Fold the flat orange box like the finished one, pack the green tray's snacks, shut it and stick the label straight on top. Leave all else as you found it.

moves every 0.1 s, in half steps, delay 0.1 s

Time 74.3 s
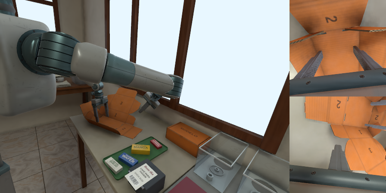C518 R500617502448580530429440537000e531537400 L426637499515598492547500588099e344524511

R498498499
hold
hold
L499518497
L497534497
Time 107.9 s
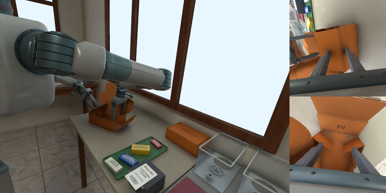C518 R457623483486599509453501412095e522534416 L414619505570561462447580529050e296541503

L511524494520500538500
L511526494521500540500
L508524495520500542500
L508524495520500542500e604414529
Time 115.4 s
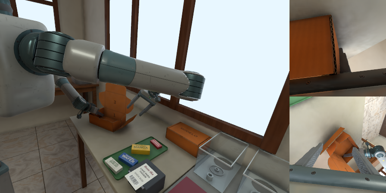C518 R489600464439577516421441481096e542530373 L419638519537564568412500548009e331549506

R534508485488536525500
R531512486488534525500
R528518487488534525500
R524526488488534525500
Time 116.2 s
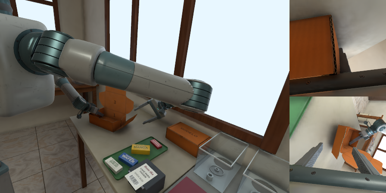C518 R499607459428560535443420521096e542535358 L419638519537564568412500548009e331549506

hold
hold
hold
hold
hold
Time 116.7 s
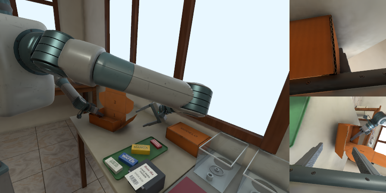C518 R500610459428557540449418527096e541537355 L419638519537564568412500548009e331549506

R497500501
R497500503
hold
R497502503
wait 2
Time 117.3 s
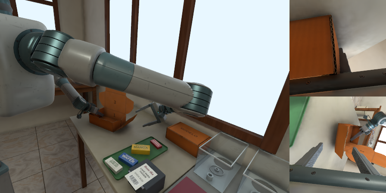C518 R500610459428557540449418527096e541537355 L419638519537564568412500548009e331549506

R499500502
R499500502500500500460
R499498502500500500460
R500500500500500500460
R500500500500500500487
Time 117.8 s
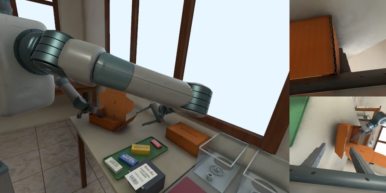C518 R500610459428557540449418527063e541537355 L419638519537564568412500548009e331549506

hold
hold
R494514504
R484542509
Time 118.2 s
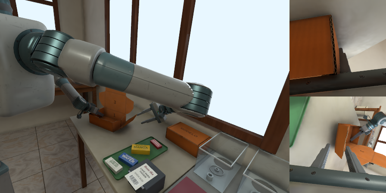C518 R500610459428557540449418527050e541537355 L419638519537564568412500548009e331549506

R471564515e491530529
R460572521
R451562526
R438546532
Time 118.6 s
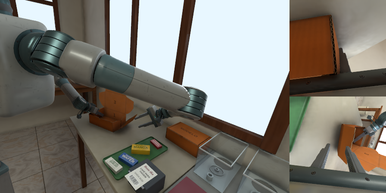C518 R495620461428557540450418527050e540542359 L419638519537564568412500548009e331549506

R429528539
R423516543
R422508543e489512545
R421500545e490506548
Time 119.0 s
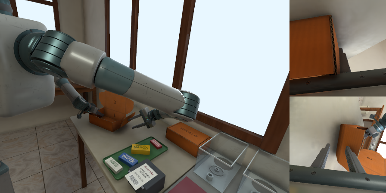C518 R483626468428557540450418527050e538547366 L419638519537564567412500548009e331549506

R424490542e493498547
R426478542498502499500
R429470539497500497500
R427466540496500494500
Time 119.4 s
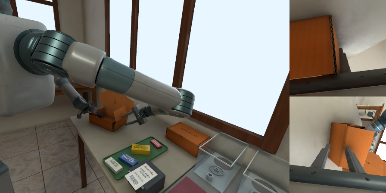C518 R470623475429558540450418528050e536547374 L419638519537564567412500548009e331549506

R442472534
R464484521
hold
hold
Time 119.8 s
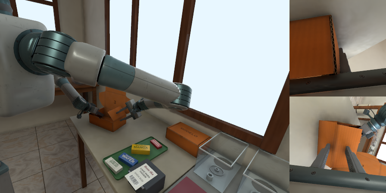C518 R461619480430560539447420529050e536544382 L419638519537564567412500548009e331549506

hold
R495512502492500486500
R490520505485500473500e498434566
R489526506478500462500
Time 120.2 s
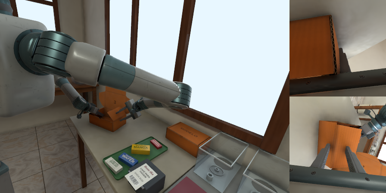C518 R461620480432563538445423530050e536543383 L419638519537564567412500548009e331549506

R492526505477500459500
R492524503477500459500
R494524504477500459500
R494524504477500459500
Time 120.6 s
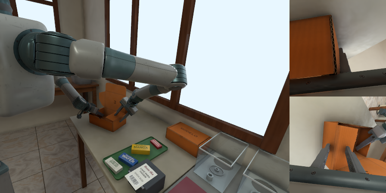C518 R459624481449581528429442539050e534527399 L419638519537564567412500548009e331549506

R496526505477500459500
R497526503477500459500e445468588
R497528503477500459500e436484589
R499528504478500457500
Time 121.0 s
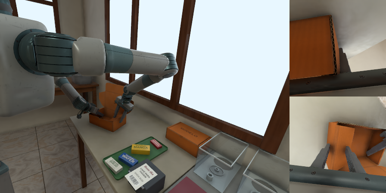C518 R459627481471594516418466546050e526517415 L419638519537564567412500548009e331549506

R499528504480500458500
R502530505488500459500e435504569
R506530507500502461500e449522549
R512526509515502465500e471528525
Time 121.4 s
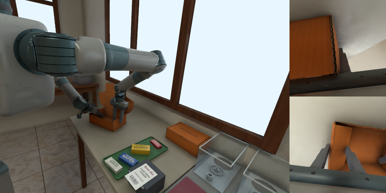C518 R459632481495600506413493548050e514515430 L419638519537564567412500548009e331549506

R515520512529500470500e492536503
R516512515537500476500e507546488
R517508517540500479500e512552481
R518504520542500480500e508546484
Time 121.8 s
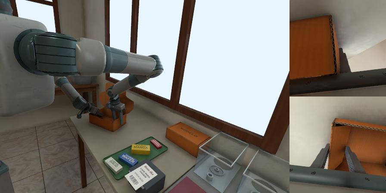C518 R461635483513597522412501548050e511520432 L419638519537564567412500548009e331549506

R519502522540500479500 L503526508
R521500523540500479500
R520498525541500477500
R520498525541500477500e494564487
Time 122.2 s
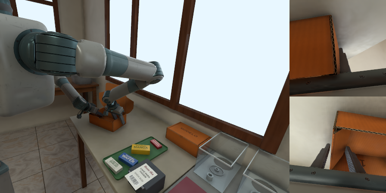C518 R464635487524586544412500548050e512528430 L419638519537564567412500548009e331549506

R519498522541500477500e495576479
R519496522540500479500e494576476
R520496521538500478500e495574474
R516496515527500485500e495554481
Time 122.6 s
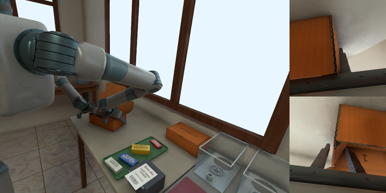C518 R467634491535569563413500548050e511540427 L419638519537564567412500548009e331549506

Re495530490
hold
hold
hold
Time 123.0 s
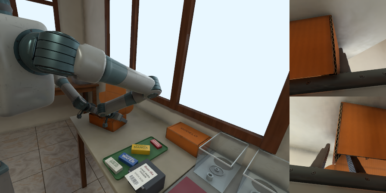C518 R468634492538562569412500548050e511546424 L419638519537564567412500548009e331549506

R509506499500500500460
R513508499500500500460
R517508496499502497477
R504508500498500499500
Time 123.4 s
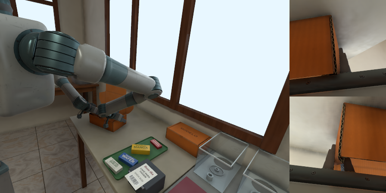C518 R470634491538561569413499548012e512547423 L420638519537564567413500549009e332549506

hold
R499508502
R499508502498500499497
hold
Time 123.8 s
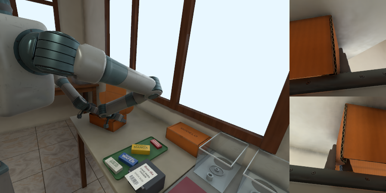C518 R470634491538561569413500549009e512547423 L420638519537564567413500549009e332549506

hold
R499518504
R499526504
R499536504
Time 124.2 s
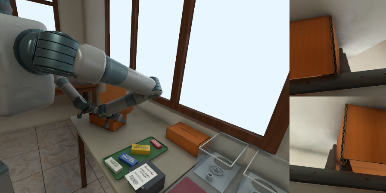C518 R470634491539561569413500549009e512547423 L420638519537564567413500549009e332549506

R499542504500498500500e494534489
R497542503e496538483
R499542504500498500500e495542481
R499542504
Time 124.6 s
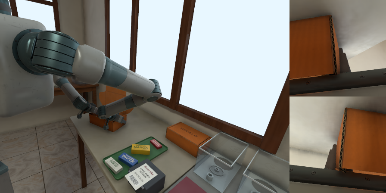C518 R470636491539560569413500549009e511550422 L420638519537564567413500549009e332549506

hold
R500534506
R500532506508498497500
hold
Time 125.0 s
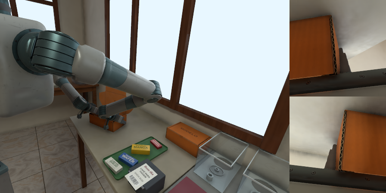C518 R470638491538563568413500549009e512551420 L420638519537564567413500548009e332549506

hold
hold
R500530506508498497526 L500526506513498494526
hold
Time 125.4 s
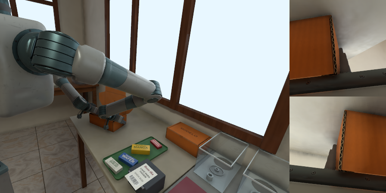C518 R470638491538563568413500549014e512551420 L420638519537564567413500548009e332549506

R502526507511500494500 L500524506
hold
R505502504 L498500506
R503466499e495504502 L494462500e494500500
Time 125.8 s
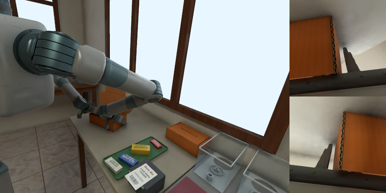C518 R469639491535565567412499547035e513551420 L420639518537565566413501548035e331549506

R498430489e505486504 L488424487e486476508
R487400473e511468504 L480392469510500495500e479456516
R491396456503500499500e526452493 L469390458498498499500e471442519
R508410445490496505500e548434476 L457410460481496505500e461428519
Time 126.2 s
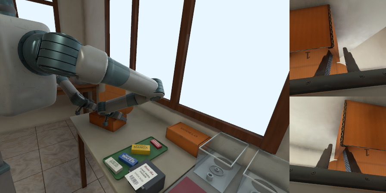C518 R469627489538561570412500548035e514548420 L418626516538561569412500548035e329545508

R532432444479494511500e567416453 L451436471468494511500
R551456445470492516500e574408434 L450456479461494513500
R559470447467490519500e575404422 L453468482456494513500
R563476447464490521500e572402414 L453474482456494513500
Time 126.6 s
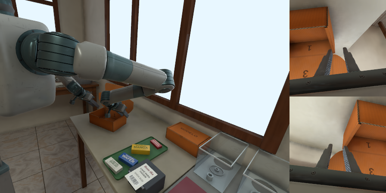C518 R474616479531572562411500545035e524535413 L409615511532575558411504545035e322532511

R564476445464490521500e561406412 L451474481455494513500
R564476445464490521500e553410411 L451474481456494513500
R562476444466492521500e542412418 L451472481456494513500
R562476444466492521500 L453472482456494513500
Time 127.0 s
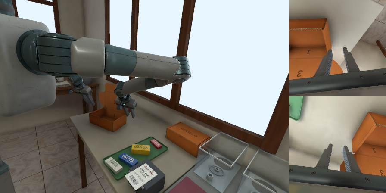C518 R486612470518586547408497539035e536518398 L401611508524590537409508540035e312520512

R563474447464492521500 L451470481455494513500
R563474447464490521500e522458427 L453470482455494513500
R561472446464490521500e517474434 L461474483464494510500
R561474442464490521500e513478443 L476484489478496507500
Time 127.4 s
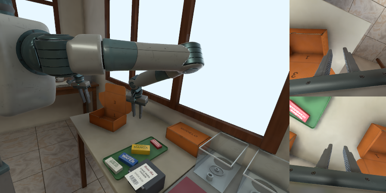C518 R497608461504596529407494535035e541505384 L393605506515598513407510534035e305510511

R550476453471492519500
R529484470
R509494486492498505500
hold
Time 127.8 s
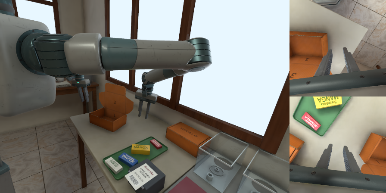C518 R505604454493599514406489533035e543502374 L391604505513599507406510533035e303508510

hold
hold
hold
hold
R498498495 L496498499
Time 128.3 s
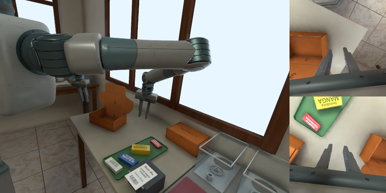C518 R505604453493599513406489533035e543502374 L391604505513599507406510533035e303508510

L494498498
hold
hold
hold
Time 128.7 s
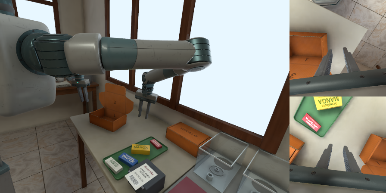C518 R505604453493599513406489533035e543502374 L390604505513599507406510533035e302508510

hold
R498490499e500490506 L499490497e503490499
R498474499e500474506 L499474497e503474499
R498454499e500456506 L499456497e504458501
R499444497e498448506 L498446499e504448501
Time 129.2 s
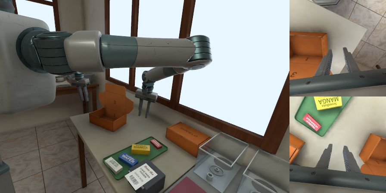C518 R505601453493599513406489533035e543498374 L390600505513599507406510533035e302504510

R499442497e499450504 L498444499e502450501
R499452497e498456506 L498452499e504456501
R498468499e500468506 L499468497e504470501
R498486499
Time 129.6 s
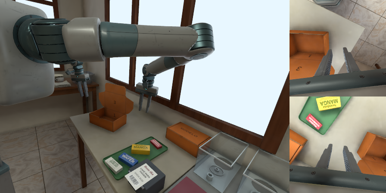C518 R505592453493599513406489533035e543490374 L390592505513599507406510533035e302496510

hold
L498500499
hold
hold
hold
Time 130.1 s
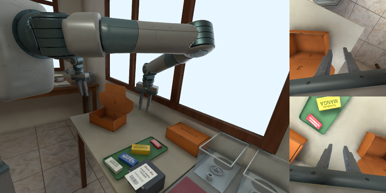C518 R505592453493599513406489533035e543489374 L390592505513599507406510533035e303495510

B500505497
B499515488
B498529476
B498542465
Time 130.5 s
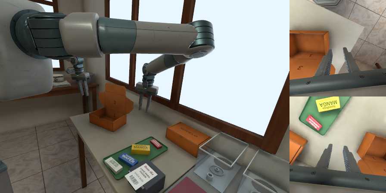C518 R504592451493599513407489535035e541489373 L391592506513599507407510535035e302495512

B498552458
B498559452
B498563449
B498563448
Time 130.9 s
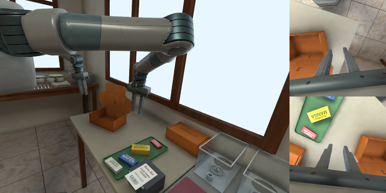C518 R492591444496599514412490547035e521489362 L387592512514599505412510547035e301495528

B498559450
B498552455
B499543463
B499532473
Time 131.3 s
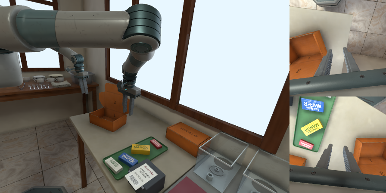C518 R480592437498599514420490559035e496489351 L386592520515599502420510559035e303495548

B499519484
hold
hold
hold
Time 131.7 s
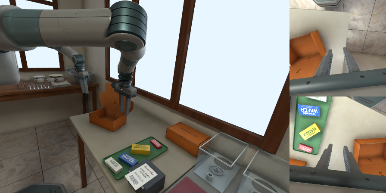C518 R477592435498599514422490562035e487489348 L386592522515599502422510562035e305495556

hold
hold
hold
R512508490497514501535 L497494503501514498500
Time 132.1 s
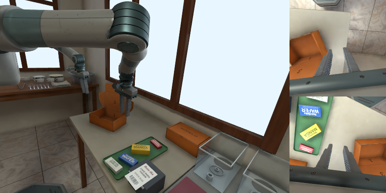C518 R477592435498599515422489562035e487489348 L386592521514599502422510562035e305495555

R528522477496530500500 L501490503503528499500
R541532466493540502500 L502488505504538500500
R543534467493542502500 L502488505504542500500
R544532468493544502500 L502486507503542499500
